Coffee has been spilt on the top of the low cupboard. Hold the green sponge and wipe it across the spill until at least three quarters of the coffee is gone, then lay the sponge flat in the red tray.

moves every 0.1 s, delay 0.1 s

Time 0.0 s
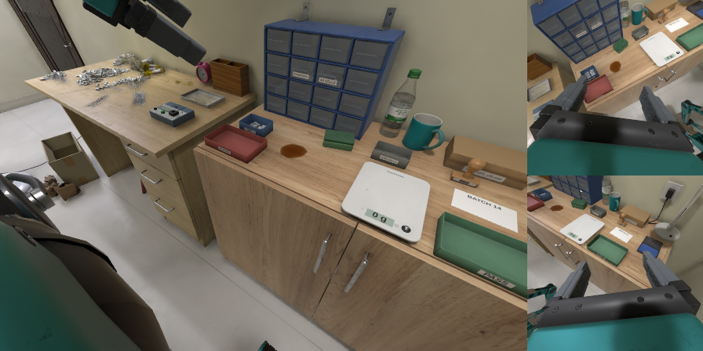C543 R617546248507550586597476506094e595575157 L473520347560565547535532412094e395541306

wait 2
Le504504504
Le507507507
Le507508507
Le507508507
Le509508508
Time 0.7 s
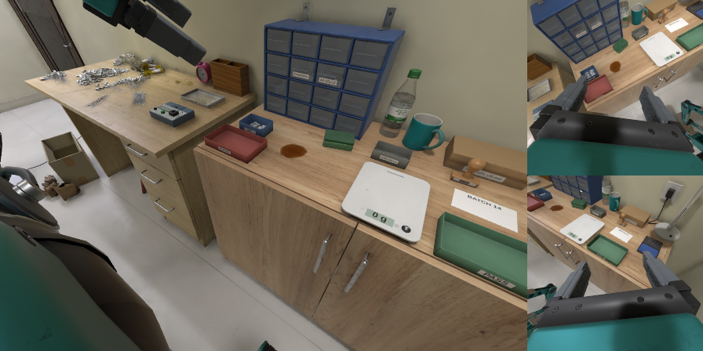C543 R617546248507550586597476506094e595574157 L473520347560565547535532412094e398544309

Le509508508
L502502502e510508508
L508508506499500499500
L515514511498500498500
L523522517498500498500
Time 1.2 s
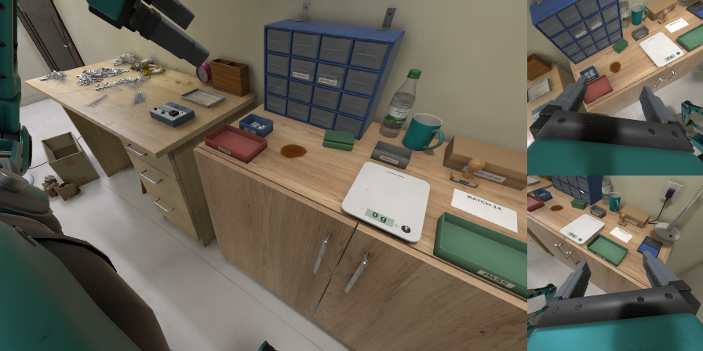C543 R617546248507550586597476506094e594575157 L476524350561565546535530411094e402548312

L529527522497500497500
L533530524497500496500
L534531524497500496500e507503506
L533530524497500496500e513507510
L533530525497500496500e520514512
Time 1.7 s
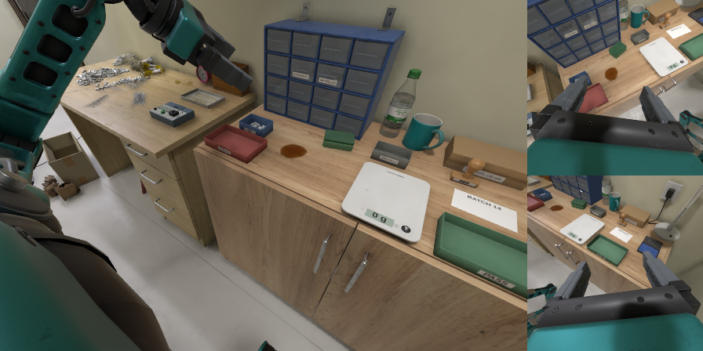C543 R617546248507550586597476506094e595574157 L494540362565564542536522409094e405550315

L534531525497500496500
L535531525497500496500
L534531525497500496500
L534531525497500496500
L534530525497500496500
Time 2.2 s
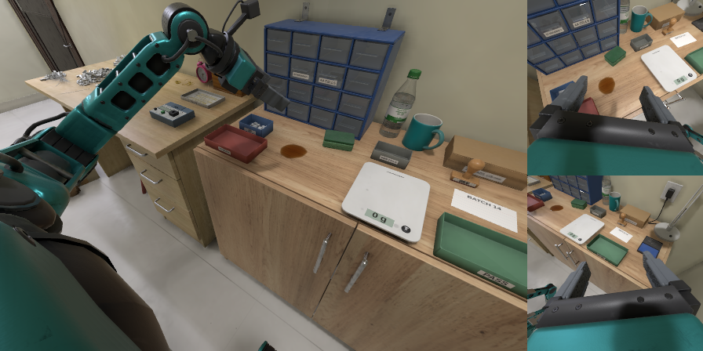C543 R617546248507550586597476506094e594575157 L510556375569562538537515408094e421561321

L534530525498500496500
L533531525498500496500
L534531525497500496500
L534531525497499496500
L533530525497499496500
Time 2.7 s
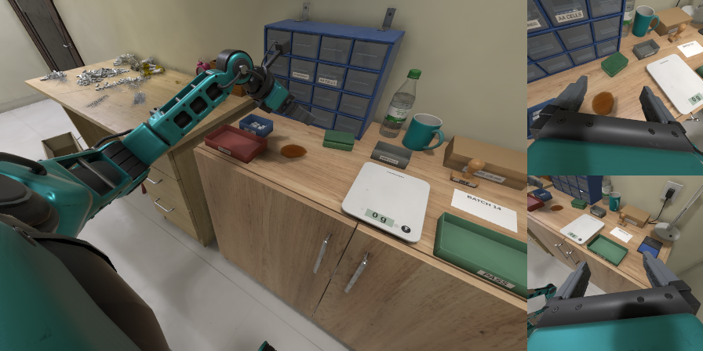C543 R617546248507550586597476506094e594575157 L531574389574559534537506407094e440569324

L531528524497500496500
L527525520497500497500
L520518514498499498500
L512510509
L505504505500500499500
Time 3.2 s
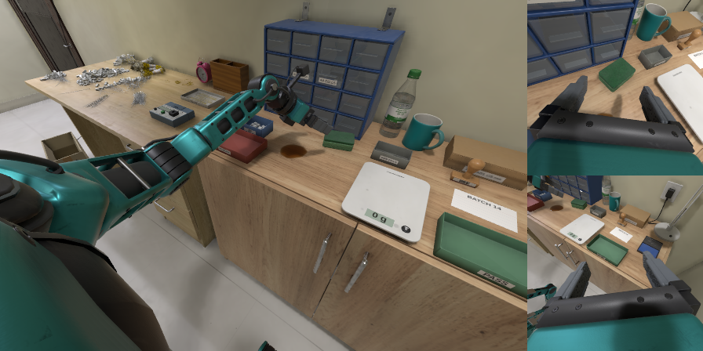C543 R617546248507550586597476506094e594575157 L544586399576557531538500407094e456569326

hold
hold
hold
hold
L506507502
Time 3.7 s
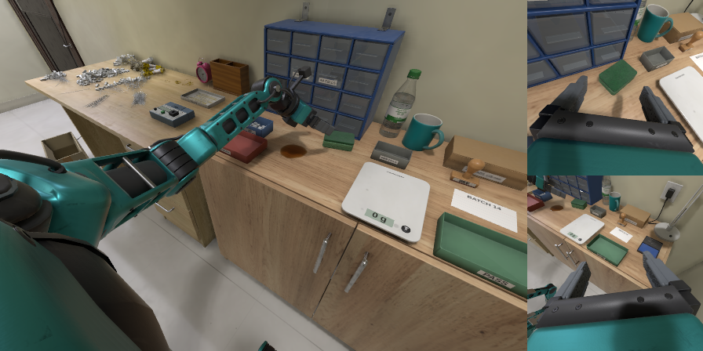C543 R617546248507550586597476506094e594575157 L544586399577556531537500407094e456569326

L513514504499501501500
L520521505499501502500
L523525506499501503500
L521526506
L517523507
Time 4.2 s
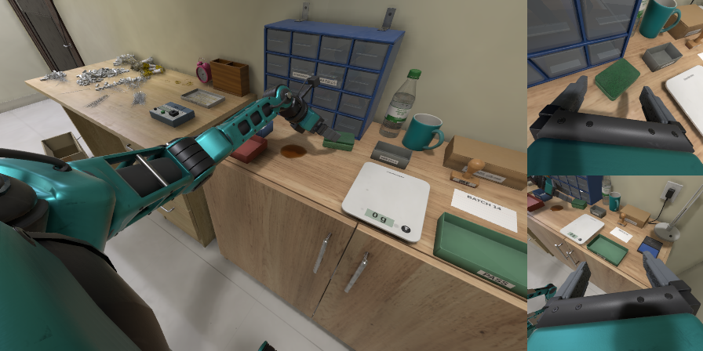C543 R617546248507550586597476506094e594575157 L554597402575559529536500407094e470565326

L513519505
L510514503
L506508496
L502503489
L498501482
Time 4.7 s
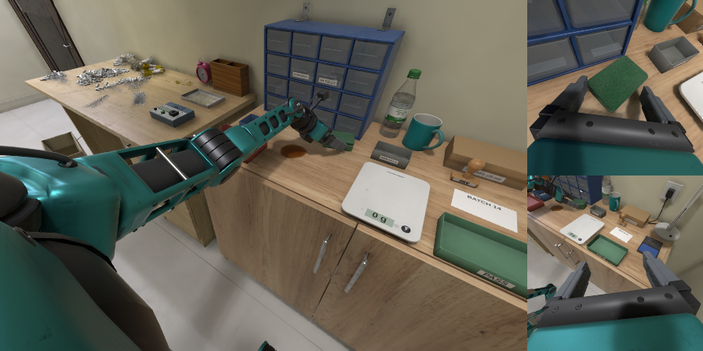C543 R617546248507550586597476506094e594575157 L559604401575559529536500407094e476565325

L498500477e477525491
L497500476
L497500477
L497501479
L498501483
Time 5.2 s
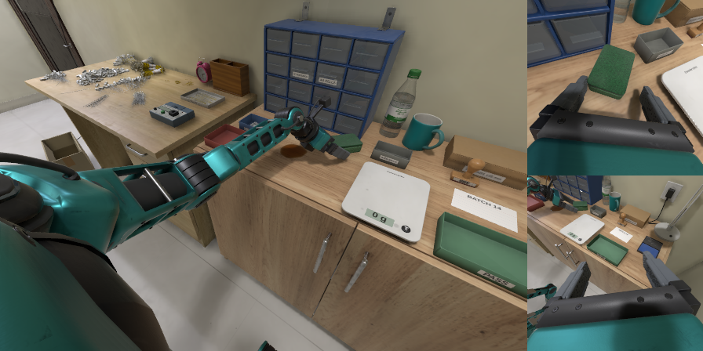C543 R617546248507550586597476506094e595575157 L558604390575559529536500407094e464575321

L499500490
hold
hold
hold
hold
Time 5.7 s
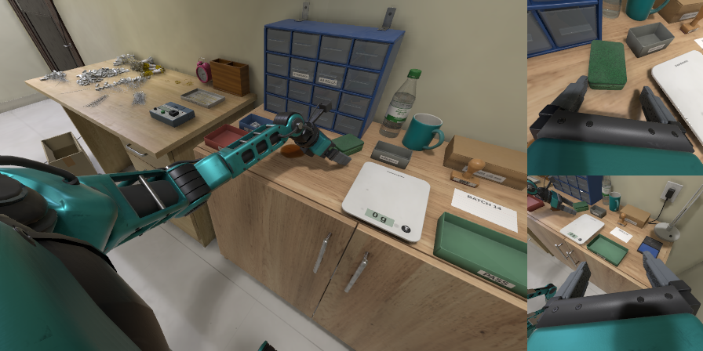C543 R617546248507550586597476506094e594575157 L557604386575559529536500407094e462577320

L500500502500498500500
L500500505500494500500
L500500506500491500500
L501500508500490500500
L509501511500493500500
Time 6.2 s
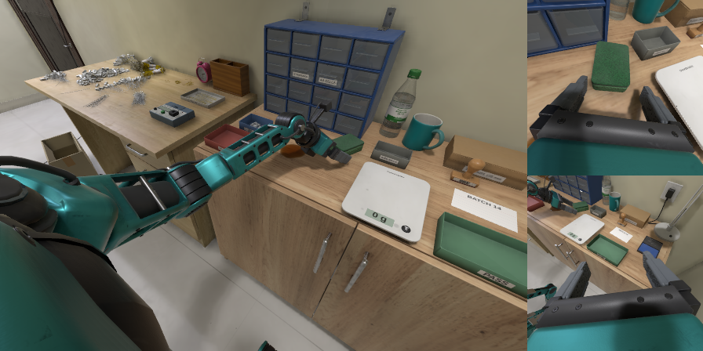C543 R617546248507550586597476506094e594575157 L557604388572559536545500411094e463577319

L518501513
L522500513
L522499513
L518500510
L513500507501500500460
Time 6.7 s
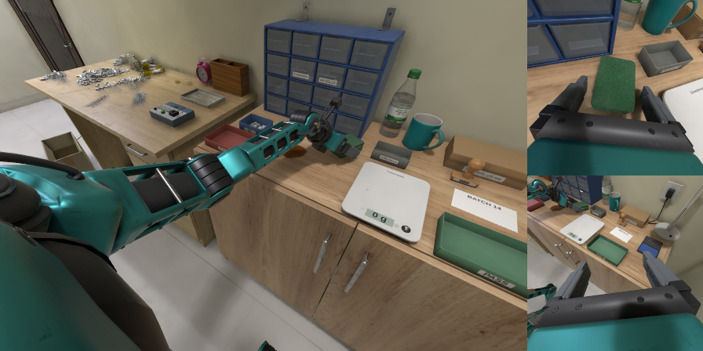C543 R617546248507550586597476506094e594575157 L568604396570559539549499413094e478569321

L506500504501500500460
L502501501500500500460
L501500501500500500460
L500500501500500500463
L500500500
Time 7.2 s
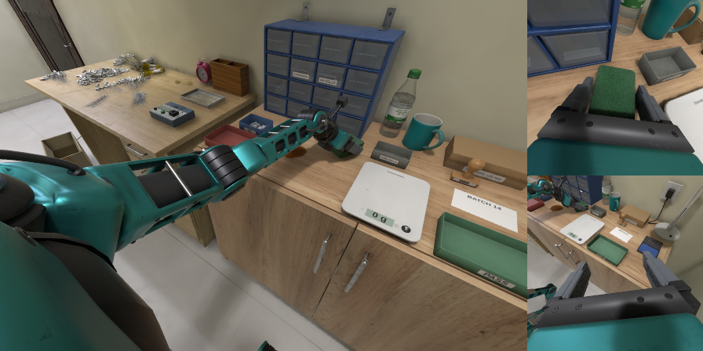C543 R617546248507550586597476506094e594575157 L570604397571559539549500413068e481567321

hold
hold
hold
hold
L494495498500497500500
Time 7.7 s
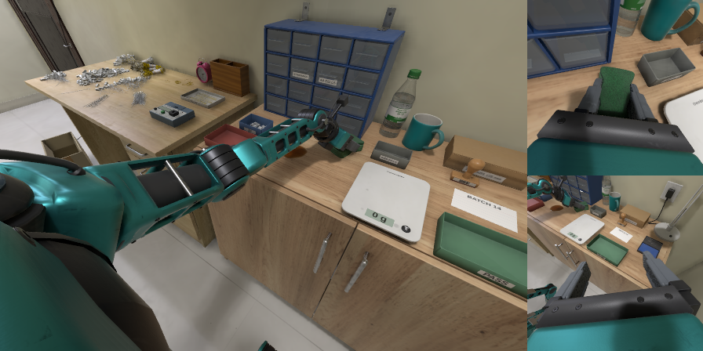C543 R617546248507550586597476506094e595575157 L570604397571559539549500413047e481567321

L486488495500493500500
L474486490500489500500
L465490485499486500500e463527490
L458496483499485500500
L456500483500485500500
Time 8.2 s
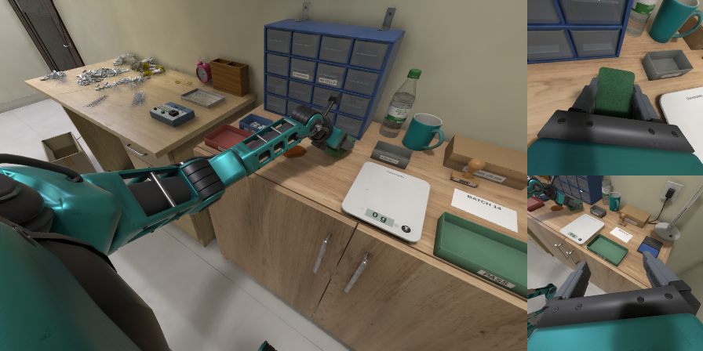C543 R617546248507550586597476506094e595574157 L554599391560560553566500425062e463579318

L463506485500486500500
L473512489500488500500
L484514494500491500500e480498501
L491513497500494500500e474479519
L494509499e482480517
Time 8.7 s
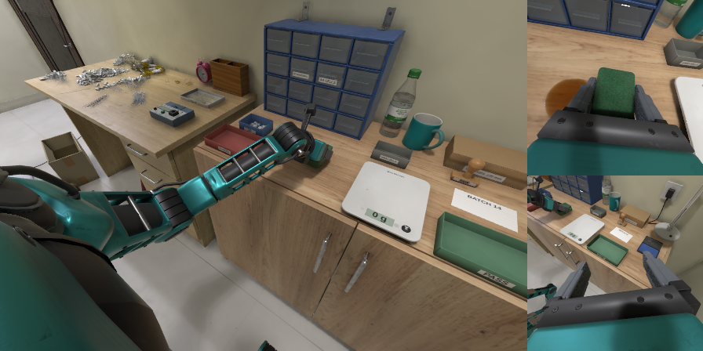C543 R617546248507550586597476506094e595575157 L541603385549559564579500439066e449581316

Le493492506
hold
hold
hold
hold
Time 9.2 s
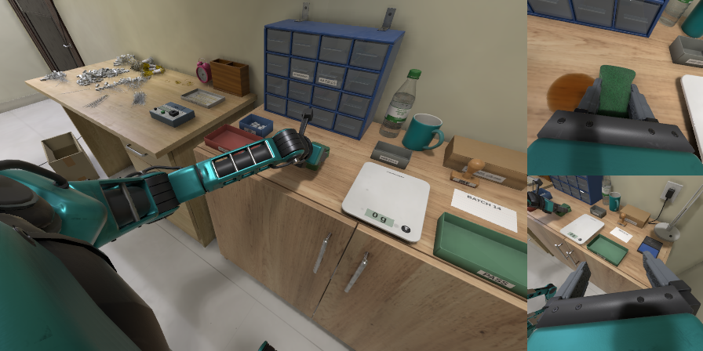C543 R617546248507550586597476506094e594575157 L540605385549559565580500440047e448579318

L492504506
L484505512
L480504515
L478504516
L477504517
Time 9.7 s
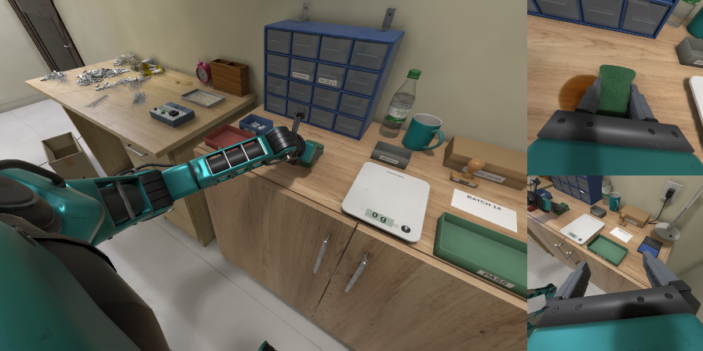C543 R617546248507550586597476506094e594575158 L534605390549559564580500440047e442577319

L477504517
L478503517
L478503516
L479503515
L481503514
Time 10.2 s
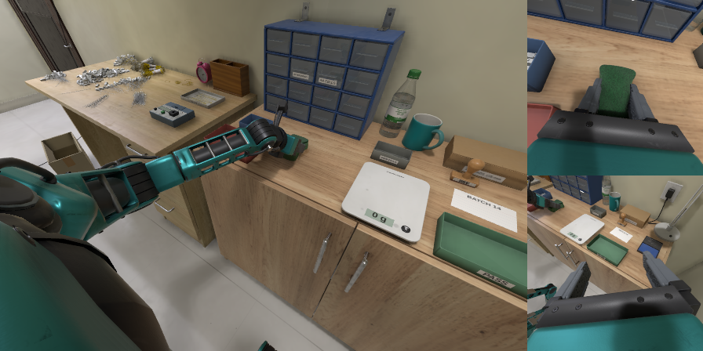C543 R617546248507550586597476506094e594575158 L522605399549559564580500440047e436574320

L488503509
hold
hold
hold
L498494502
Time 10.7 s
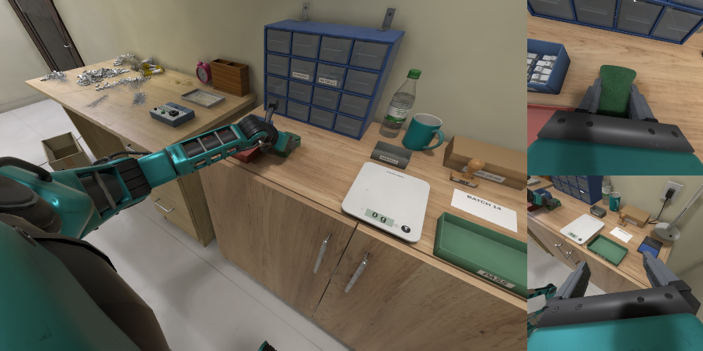C543 R617546248507550586597476506094e594575158 L520605401549559564580500440047e435573320

L497483502500499501500
L496468501500499500500
L492460500500499500500
L476471499500499500500
L460488499500499500500
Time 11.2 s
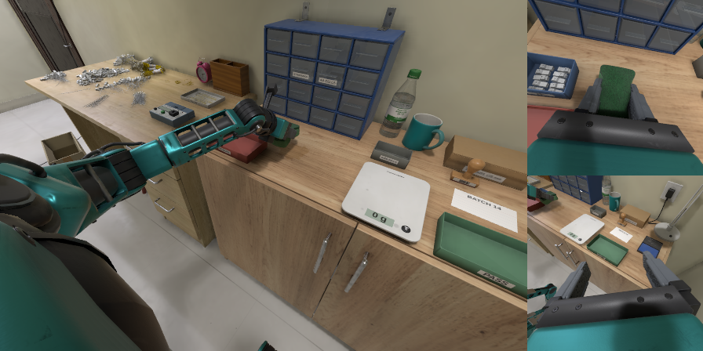C543 R617546248507550586597476506094e594575157 L514591401547559565581500441047e429567321

L452498499500499500500e458481490
L451501500500499500500
L453503500
L457504500500499500500
L468510502
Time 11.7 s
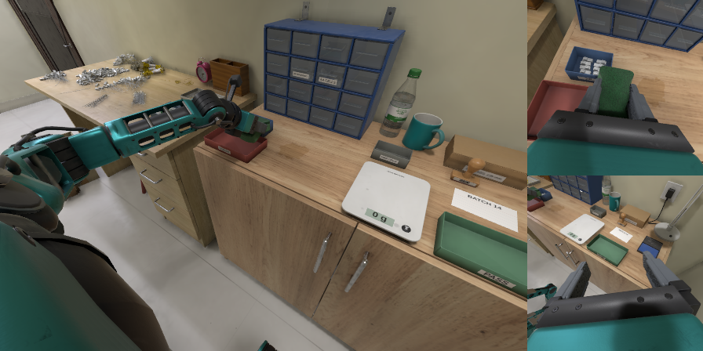C543 R617546248507550586597476506094e595574157 L490590400546559566582500443047e408555315

L479517504
L486522506
L489523506
L493520505
L495516504
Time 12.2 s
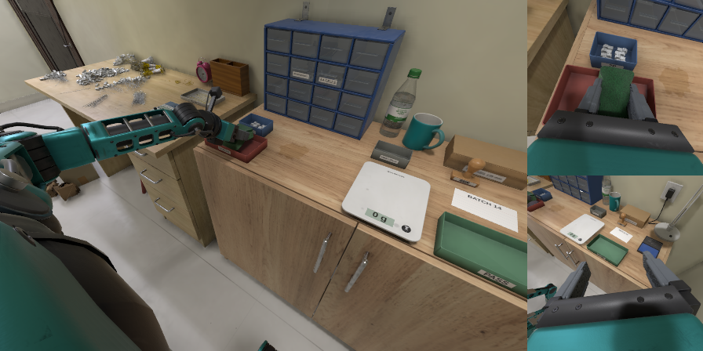C543 R617546248507550586597476506094e595574157 L480601403546559566582500443047e406556313

L497509502
hold
hold
hold
L500501500500500500525
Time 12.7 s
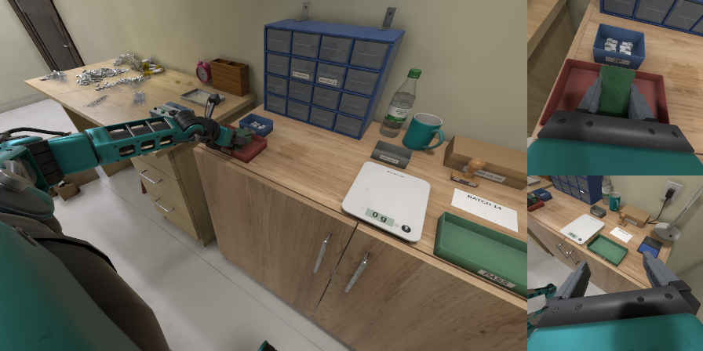C543 R617546248507550586597476506094e595574157 L479603404546559566582500443047e407556313

hold
hold
L500501500
hold
hold
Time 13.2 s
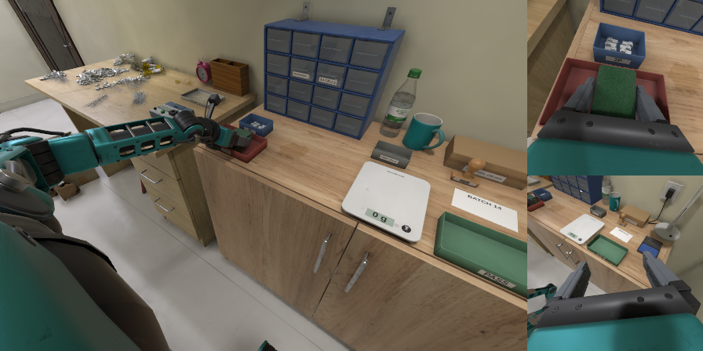C543 R617546248507550586597476506094e595574157 L479604404546559566582500443072e407556313

L499494499500500500523
L498485498
L497473495
L494463490
L491457486
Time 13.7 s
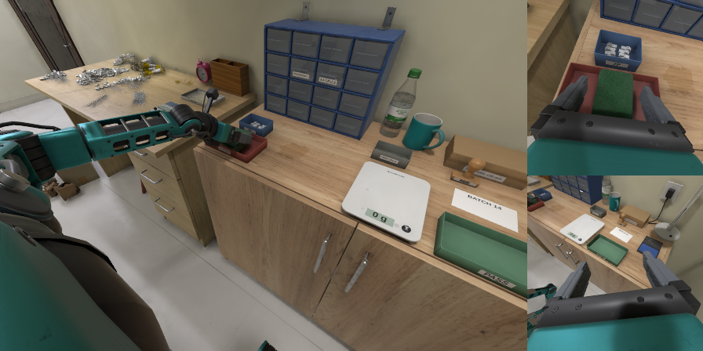C543 R617546248507550586597476506094e595574157 L478592401546559567582500443094e402549312

L489458484
L490464485
L493474489
L496485493
hold
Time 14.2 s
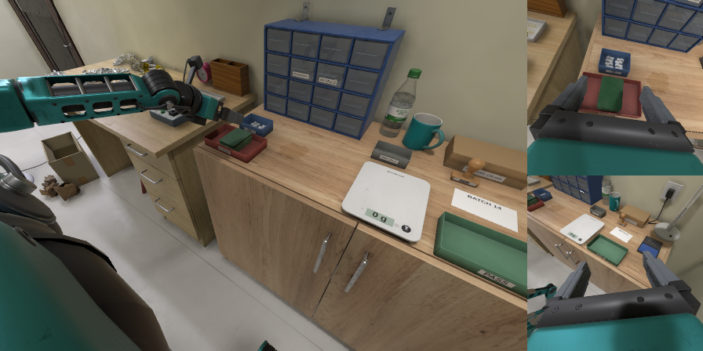C543 R617546248507550586597476506094e595574157 L473576394546559566582500443094e395530308

hold
hold
hold
hold
hold
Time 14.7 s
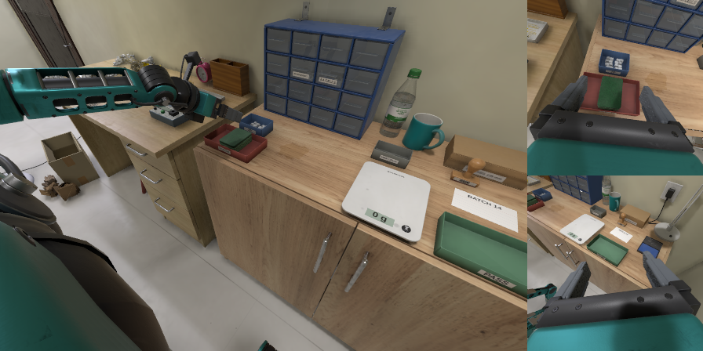C543 R617546248507550586597476506094e595574157 L473575394546559566582500443094e395530308

hold
hold
hold
hold
hold
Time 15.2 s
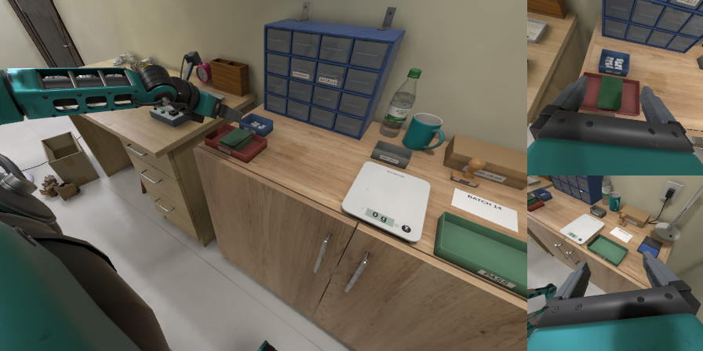C543 R617546248507550586597476506094e595574157 L473576394546559566582500443094e395530308

hold
hold
hold
hold
hold
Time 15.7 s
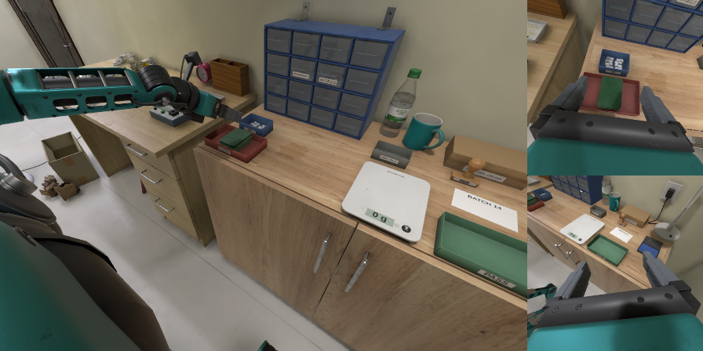C543 R617546248507550586597476506094e595574157 L473576394546559566582500443094e395530308

done
